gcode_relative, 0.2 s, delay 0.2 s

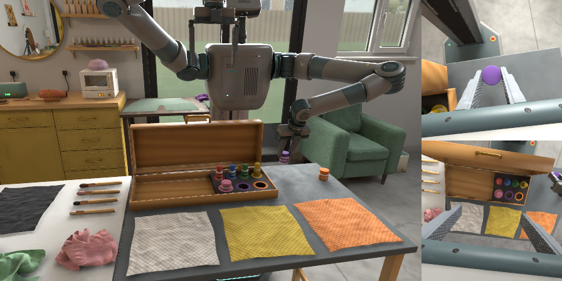R 405 -178 511, 0 0 -100, 0 100 0, 128. L 266 183 88, -42 0 -91, -1 100 0, 39. Base. Camera 1376 -341 600, -92 15 -36, 16 99 1

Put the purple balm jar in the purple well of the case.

T2 G91 G1 X2.1 Y-0.7 Z3.7 A0.0 B0.0 C0.0 S30.8
